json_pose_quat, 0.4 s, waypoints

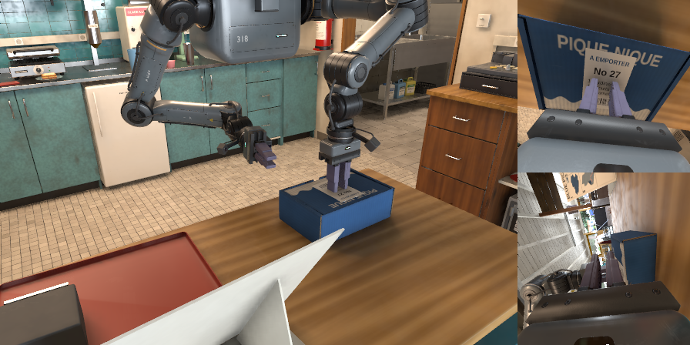R 291 -117 141, 98 -12 -14, -14 -1 -99, 14. L 436 -6 98, 0 0 -100, 2 -100 0, 24. Base. Camera 1086 -636 537, -78 47 -41, 53 85 -2
{"right": {"position": [0.291, -0.117, 0.141], "rotation": [0.430, -0.505, 0.559, -0.498], "gripper": 0.014}, "left": {"position": [0.436, -0.006, 0.098], "rotation": [0.001, -1.000, -0.008, 0.000], "gripper": 0.024}, "base": [0.000, 0.000, 0.000]}

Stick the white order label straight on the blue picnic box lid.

{"right": {"rotation": [0.429, -0.504, 0.560, -0.498]}, "left": {"position": [0.400, -0.006, 0.097], "rotation": [-0.001, -1.000, -0.008, 0.001]}}
